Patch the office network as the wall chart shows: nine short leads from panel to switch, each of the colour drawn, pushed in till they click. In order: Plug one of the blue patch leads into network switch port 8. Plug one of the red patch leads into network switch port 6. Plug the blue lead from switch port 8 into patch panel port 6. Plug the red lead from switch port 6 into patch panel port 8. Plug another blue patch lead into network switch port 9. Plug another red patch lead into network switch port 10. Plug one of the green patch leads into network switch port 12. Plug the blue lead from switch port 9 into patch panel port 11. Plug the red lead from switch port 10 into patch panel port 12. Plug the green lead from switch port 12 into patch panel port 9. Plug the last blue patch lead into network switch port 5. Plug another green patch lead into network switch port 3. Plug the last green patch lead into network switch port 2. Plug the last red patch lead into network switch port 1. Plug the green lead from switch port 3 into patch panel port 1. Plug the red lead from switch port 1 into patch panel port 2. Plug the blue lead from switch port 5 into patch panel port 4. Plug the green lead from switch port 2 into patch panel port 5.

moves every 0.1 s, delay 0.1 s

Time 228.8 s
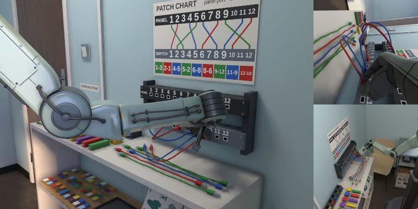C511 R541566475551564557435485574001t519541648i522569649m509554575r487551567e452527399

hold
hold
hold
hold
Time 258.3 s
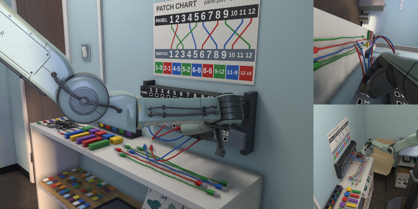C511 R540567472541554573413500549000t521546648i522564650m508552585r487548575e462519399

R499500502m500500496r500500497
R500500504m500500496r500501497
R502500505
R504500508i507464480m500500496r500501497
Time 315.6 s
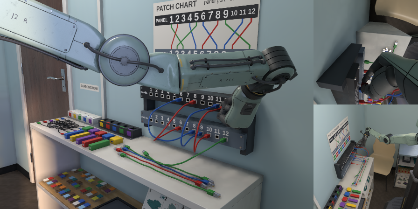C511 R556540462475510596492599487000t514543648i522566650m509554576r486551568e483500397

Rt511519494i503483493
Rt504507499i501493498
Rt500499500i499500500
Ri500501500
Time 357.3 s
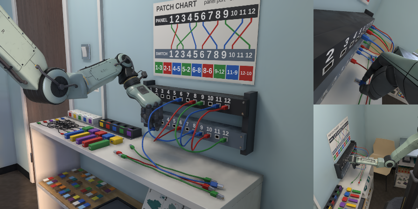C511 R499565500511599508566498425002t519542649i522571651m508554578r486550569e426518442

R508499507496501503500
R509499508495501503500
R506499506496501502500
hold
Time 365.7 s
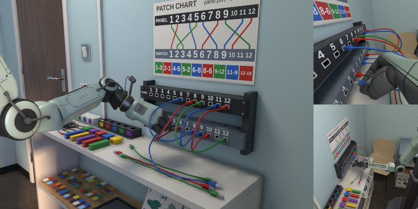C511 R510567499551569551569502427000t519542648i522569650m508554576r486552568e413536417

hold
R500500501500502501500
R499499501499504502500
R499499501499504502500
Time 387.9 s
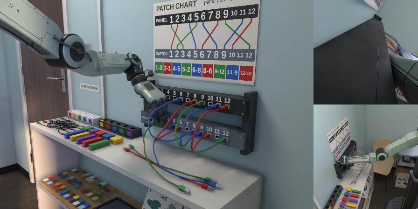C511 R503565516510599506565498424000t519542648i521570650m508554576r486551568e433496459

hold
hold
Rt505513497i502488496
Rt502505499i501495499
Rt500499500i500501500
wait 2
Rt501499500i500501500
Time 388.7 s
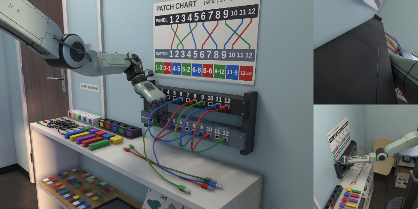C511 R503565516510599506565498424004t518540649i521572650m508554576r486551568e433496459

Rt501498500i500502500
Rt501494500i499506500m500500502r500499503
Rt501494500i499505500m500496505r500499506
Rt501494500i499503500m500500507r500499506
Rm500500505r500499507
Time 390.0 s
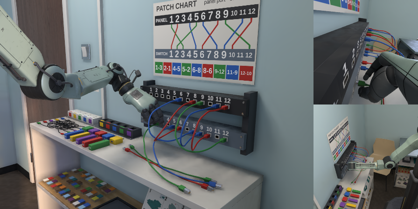C511 R501566514544585527556498417011t520535649i521577650m508553589r486548580e420519444

R492506495515506479500
R495504497510504487500
R498502499504501495500
hold
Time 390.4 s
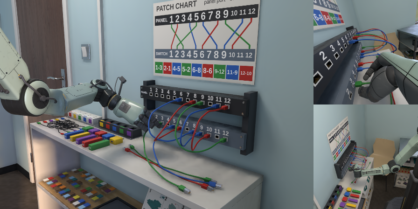C511 R499567513568562539549500413011t520535649i521577650m508552590r486548580e412527436

hold
Ri500499500
Rt500504500i501496500
Ri501495500
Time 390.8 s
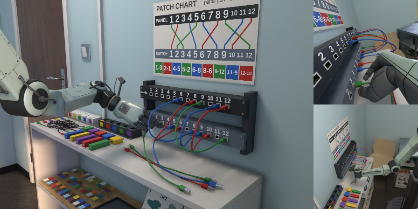C511 R499567513568562539549501413010t520535649i521577650m508552590r486548580e412527436

Rt500505500i501495500
Rt499504500i500495500
Rt499504500i500495500
Rt500504500i501495500
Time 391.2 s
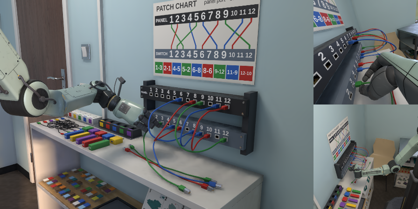C511 R499567513568562539549501413001t519541649i521570650m508553590r486548580e412527436

Rt500505500i501495500
Rt500503499i500496499
Rt502519494i503481493m500500498r500500498
Rt504533486i506467484m500499496r500500496
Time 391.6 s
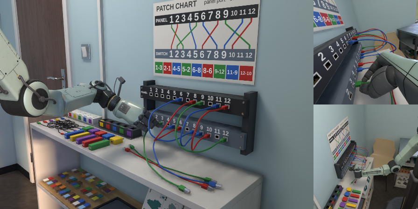C511 R499567513568562539549501413000t519544649i522566650m508553589r486548579e412527436

Rt506540481i508461479
Rm500500496r500500496
Rm500500496r500500497
Rm500500496r500500497
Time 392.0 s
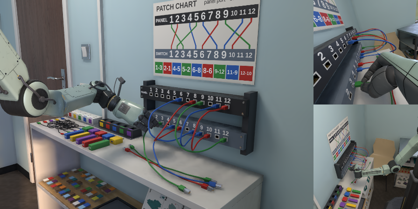C511 R499567512568562539549500413000t518547648i522564650m508552584r486549574e412527436

R501500502m500500496r500501497
R503500503i508462479m500500496r500501497
R505500505
R507500507m500500497r500501497
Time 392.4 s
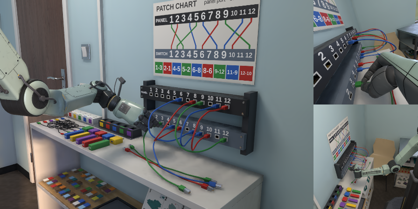C511 R499567513569562538549500413000t516548647i522565650m508552579r486549571e412526437

R509500509
R510501510m500501498r500501498
R511501512
R513501514m500502499r500501499
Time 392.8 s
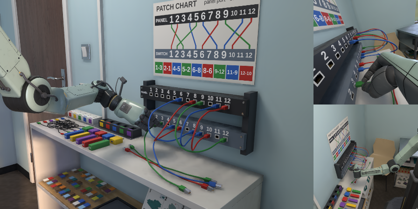C511 R500567514569562538548500412000t515549647i522566650m508553577r486551568e414524439

R514502514
hold
hold
hold
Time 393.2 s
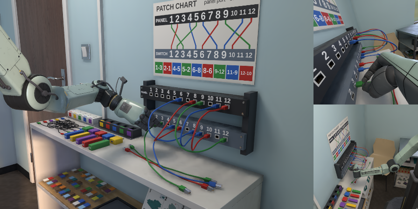C511 R500567514569562537547500412000t514549647i522566651m508554576r486551568e414524440

R513502514
R511502512501499499500t510533484i508462479
R505501506501500500500t508519492i505476488m500499503r500499503
R500499501t506498499i501498497m500499505r500497508
R499499499500499500500t505486502i499512500m500499511r500498508
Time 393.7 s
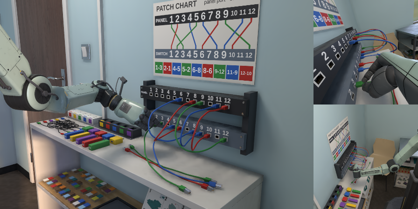C511 R500567514569562537547501412000t514549647i522566650m508554578r486551569e413525439

R496496498t505484502i498513500m500499509r500499507
R492490497500499499500t505484503i498514501r500500505
R489487496499497500500t502493501i499505500m499500503
R487486497497493502500t500499500i500500501
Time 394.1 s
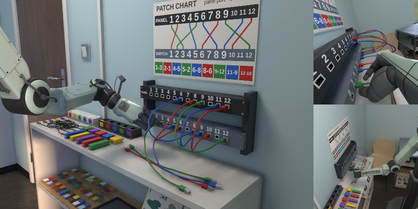C511 R498564513569562538548500412015t520532649i520580650m508552588r486549578e411527435

R485488500493488504500t499502500i500498500
R484496504488481507500t499502500m500500501
R486505507484475508500
R488512508483471508500
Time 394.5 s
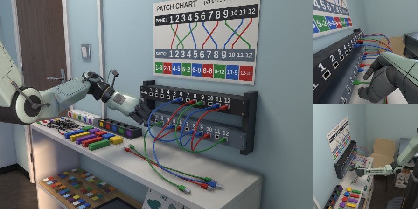C511 R490561514554573543567494426013t520533649i520578650m508552589r486549579e408532428

R489516509482469508500
R488517508483469508500
R486517507483469507500
R486518506484469505500
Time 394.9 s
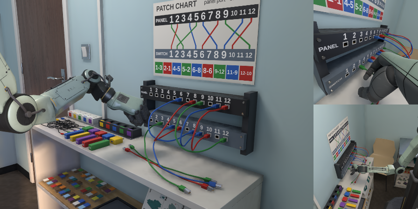C511 R484569517524589539594489466013t519534649i520578650m508552590r486549579e408535422

R488519505486468505500
R491519503487469505500
R494519501488470504500
R498520499489471503500
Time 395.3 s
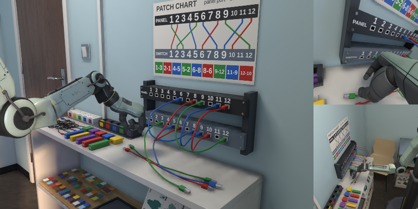C511 R478577519503597524599494515013t519534649i520578650m508552590r486549579e410536419

R502516497492478503500
R504510497495486502500
R503506498498493501500
hold
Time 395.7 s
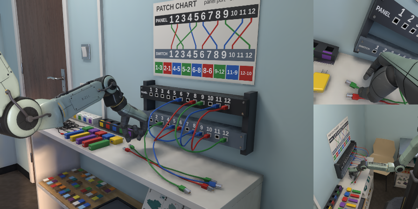C511 R478583517494599513590500543013t519534649i520578650m508552590r486549579e413535419

hold
R500500500500500500500
hold
R501499500
hold
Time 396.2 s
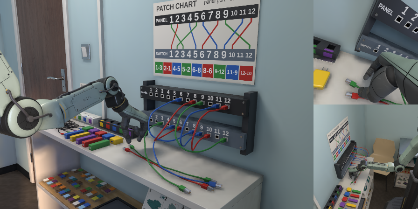C511 R479584517494599513590500544013t519534649i520578650m508552590r486549579e413535419

Re500506500
Re500511501
R499499500e501514501
Re501515502
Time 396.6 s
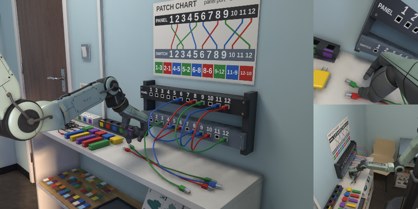C511 R479584517494599513590500544013t519534649i520578650m508552590r486549579e413539419

R500499500e502517503
Re502517503
Re502515503
R500500500e502513503
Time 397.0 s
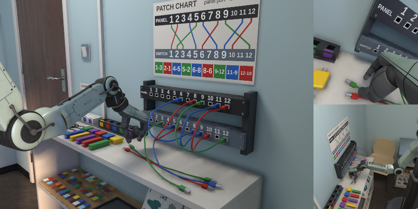C511 R479583517494599513590500544013t519534649i520578650m508552590r486549579e414546420

R500501500e501510502
Re501506501
hold
hold
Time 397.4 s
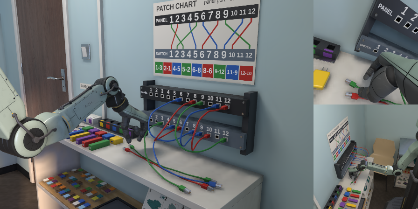C511 R479583517494599513590500544013t519534649i520578650m508552590r486549579e414549421

R500501500
R498506504
R497510509
R496512511
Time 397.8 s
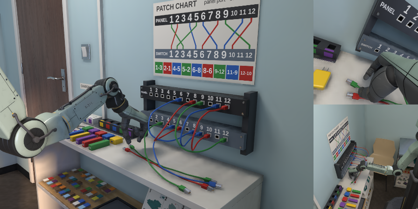C511 R478586519494599513590500544013t519534649i520578650m508552590r486549579e414549422

R496513511
R496511508500499499500
R498508505
R502505503500500500500
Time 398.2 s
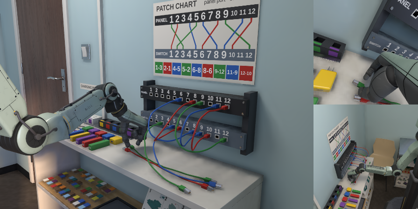C511 R477590523494599512589500545013t519534649i520578650m508552590r486549579e414548424

R505504502
R505502502
R502500501
R499500499
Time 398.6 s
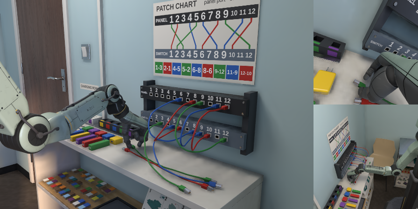C511 R478592524494599512590500545013t519534649i520578650m508552590r486549579e415547425

R497501498
R497502499
R498502499
R499502499
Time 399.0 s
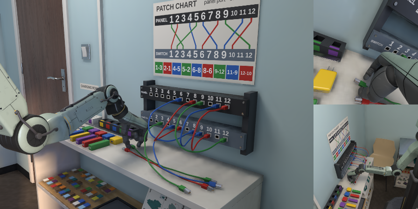C511 R477592523494599513590500545012t519534649i520578650m508552590r486549579e414548424

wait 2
Rt500503500i500497500
Rt500504500i501495500
Rt500505500
Rt500505500i501495500
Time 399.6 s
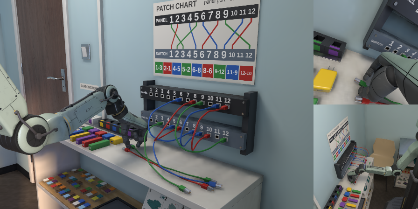C511 R477592523494599512590500545008t520536649i521575650m508552590r486549579e414548424

Rt500505500i500495500
Rt500506500i500495500
Rt500506499i500495500
Rt500504499i500498499
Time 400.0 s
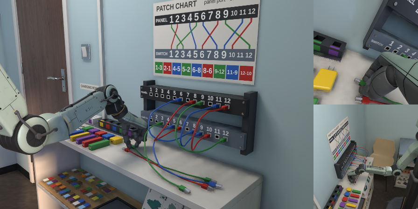C511 R477592523494599512590500545003t520540650i521571651m508553590r486549579e414548424

Rt500508497i501493497m500500498r500500499
Rt501513496i502489496m500500496r500500496
Rt501514496i502488496
Ri502488496m500500496r500500496
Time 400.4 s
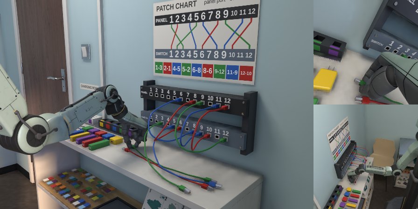C511 R477592523494599512590500545001t519541649i522570650m508553587r486549577e414548424

Rm500500496r500500497
Rm500500496r500500497
Rm500500496r500501497
R501501500
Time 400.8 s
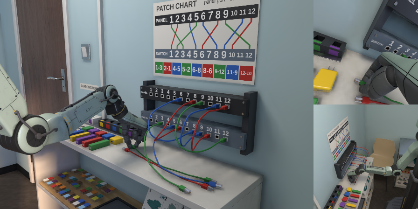C511 R477592523494599513590500545001t519541649i522569650m508553582r486549573e414548424

R501499500m500500496r500501497
R501494499500502500500
R501487497500505500500t502513496m500500497r500501497
R502482494500511500500t502509497i501492497m500501497
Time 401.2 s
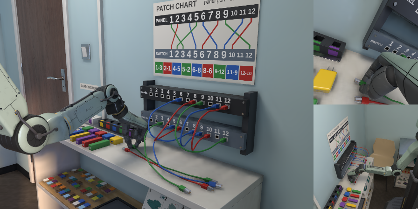C511 R477590523494599512591500542001t519542649i522569650m508553578r486550570e414548424

R503480491500517501500t502505499i501495499m500501498r500501499
R504478489501523501500t502506498i501494498m500501500
R505478487501528501500t501507498i501493498
R505479485501531501500t501509497i501491497
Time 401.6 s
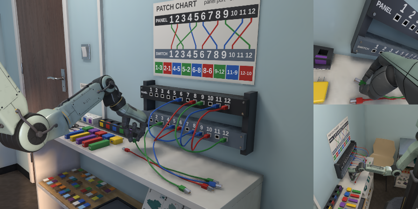C511 R479583519496599515598501520002t520541649i522570650m508554576r486551568e414547426

R505480485501532501500t501510497i501490497m500500499
R504480486502532500500t502512497i502489497r500501499
R504480486502532500500t502513496i502488496
R505481487501531499500
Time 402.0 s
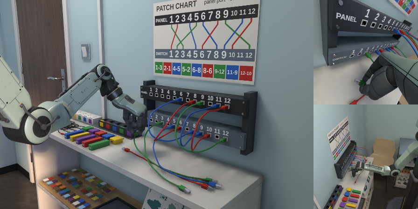C511 R481573512504598519595502468001t519542648i522570650m508554576r486552568e415542434

R505483490501529499500
R505486494500524499500
R506490498499517500500
R506494502498511501500t502510497i501490496
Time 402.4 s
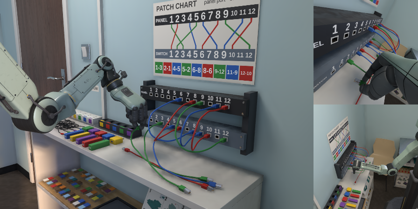C511 R484566509513598518575502434001t519542648i522570650m508554576r486552567e418536442

R505497503t502506499i501493498
R503499502t502505499i501495499m500500501r500499501
R501500501499500500500m500499502r500499502
hold
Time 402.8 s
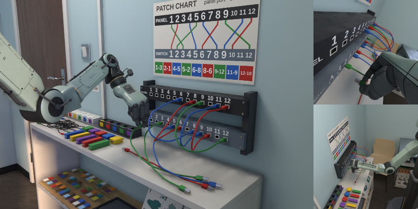C511 R486565509513598515570501429002t519541649i522570650m508554576r486552568e420533445

hold
hold
hold
hold
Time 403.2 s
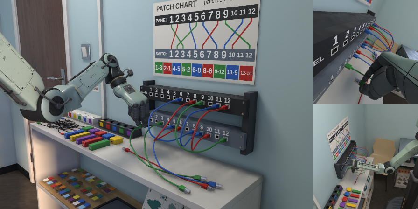C511 R486565509513598514570501429002t520541649i522570650m508553578r486551569e420533445

R504500505497501502500
R509499510494503503500
R511498513492503504500i501493498m500500501
R510499511492502504500t502508498i501492497
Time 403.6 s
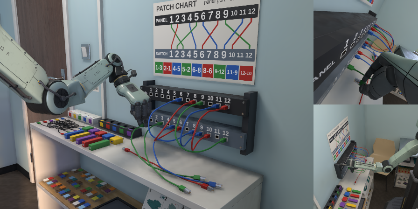C511 R489565513510599506568498427002t520541649i522570650m508553578r486551569e424525452

R506498506t502509498i501491497m500501499r500500499
R502498501499501500500t502510497i501490497
R500499499t502509497i501492497m500501498
Rt502506498i501495498m500500499
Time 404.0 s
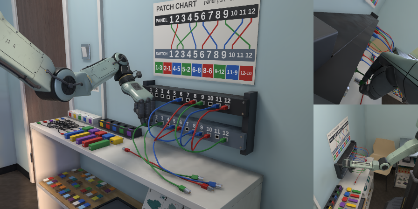C511 R490564514508600502567496426002t520541649i521570650m508554577r486551568e426520456

Rm500499501
Rr500500501
hold
hold
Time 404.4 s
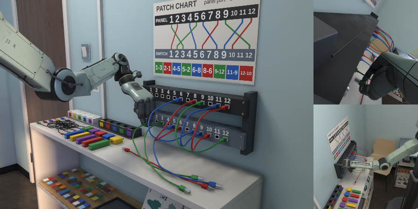C511 R490565514508600502567496426002t520541648i522570650m508553578r486551569e426520456

R501500501
R503500503501499501500
R506500505
R507501506501499500500
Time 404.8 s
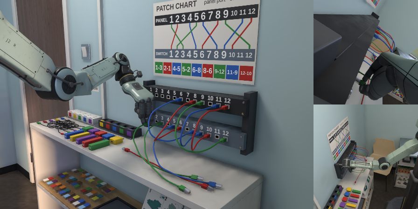C511 R492565515507600503568497426002t520541648i522570650m508553578r486551569e427519456

R507500506501498500500
R506500506
R505500505
R504500504501499500500
